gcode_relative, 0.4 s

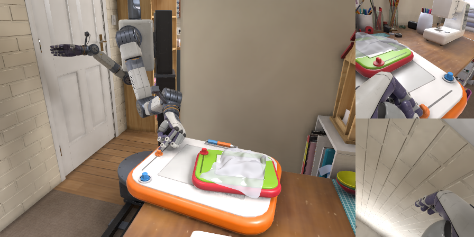R 498 -68 304, 16 99 5, 98 -16 6, 96, tips 15 -12 123, 21 106 124, 4 106 125, -13 107 122, -28 104 102. L -82 772 69, 51 50 -70, 64 -77 -8, 0, tips 21 -44 80, 17 -47 124, 6 -44 74, -10 -40 66, -23 -39 59. Camera -86 1529 478, -6 -93 -37, -100 7 0

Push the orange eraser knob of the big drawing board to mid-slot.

T1 G91 G1 X0.0 Y0.1 Z0.0
T2 G91 G1 X-9.0 Y-15.7 Z10.7
